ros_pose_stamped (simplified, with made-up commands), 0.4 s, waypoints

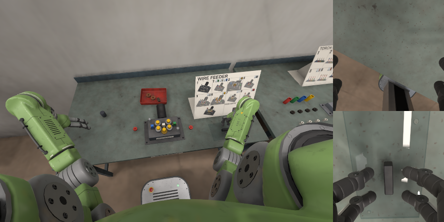R 400 -452 44, 0 0 -100, -100 -1 0, 36, tips 18 -26 146, 18 26 146, -18 26 146, -18 -26 147. L 419 423 206, 0 0 -100, 49 -87 0, 126, tips 18 74 147, 18 -74 147, -18 -74 147, -18 74 147. Base. Head -8 58. Camera 101 -10 825, 52 -7 -85, -14 -99 0
right_pose: {position: {x: 0.3999, y: -0.4522, z: 0.0441}, orientation: {x: 0.711, y: -0.704, z: -0.001, w: 0.001}}
right_gripper: {position: 0.0358}
right_thumb: {thumb_x: 0.0184, thumb_y: -0.0259, thumb_z: 0.1465}
right_index: {index_x: 0.0184, index_y: 0.0259, index_z: 0.1462}
right_middle: {middle_x: -0.0184, middle_y: 0.0259, middle_z: 0.1463}
right_ring: {ring_x: -0.0184, ring_y: -0.0256, ring_z: 0.1465}
left_pose: {position: {x: 0.4187, y: 0.4225, z: 0.2056}, orientation: {x: -0.968, y: -0.252, z: 0.000, w: 0.000}}
left_gripper: {position: 0.1261}
left_thumb: {thumb_x: 0.0184, thumb_y: 0.0740, thumb_z: 0.1466}
left_index: {index_x: 0.0184, index_y: -0.0741, index_z: 0.1465}
left_middle: {middle_x: -0.0184, middle_y: -0.0741, middle_z: 0.1465}
left_ring: {ring_x: -0.0184, ring_y: 0.0741, ring_z: 0.1465}
base: {forward: 0.0000, left: 0.0000, turn_left: 0.000}
head: {pan: -0.141, tilt: 1.012}

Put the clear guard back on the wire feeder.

right_pose: {position: {x: 0.3994, y: -0.4521, z: 0.0237}, orientation: {x: 0.712, y: -0.702, z: -0.001, w: 0.001}}
right_gripper: {position: 0.0353}
right_thumb: {thumb_x: 0.0183, thumb_y: -0.0252, thumb_z: 0.1467}
right_index: {index_x: 0.0184, index_y: 0.0258, index_z: 0.1462}
right_middle: {middle_x: -0.0184, middle_y: 0.0262, middle_z: 0.1464}
right_ring: {ring_x: -0.0184, ring_y: -0.0259, ring_z: 0.1464}
left_pose: {position: {x: 0.4187, y: 0.4226, z: 0.2056}, orientation: {x: -0.968, y: -0.252, z: 0.000, w: 0.000}}
base: {forward: 0.0001, left: 0.0001, turn_left: 0.000}
head: {pan: -0.143, tilt: 1.009}
